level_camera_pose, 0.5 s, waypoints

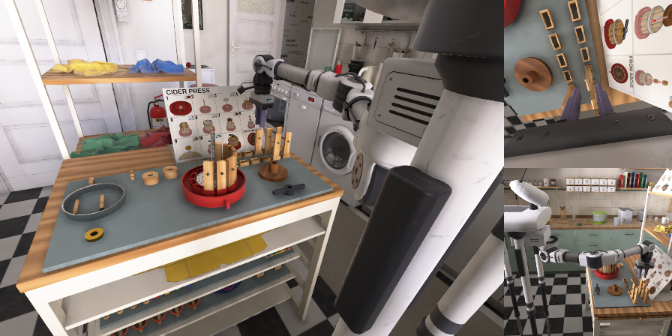R 50 321 950, 0 100 -1, -44 1 90, 27. Base. Camera 477, 3 49 87, 100 -5 0
R512580488500600499456501590027 B500500500

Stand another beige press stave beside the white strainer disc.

R512587488501600500455500590027
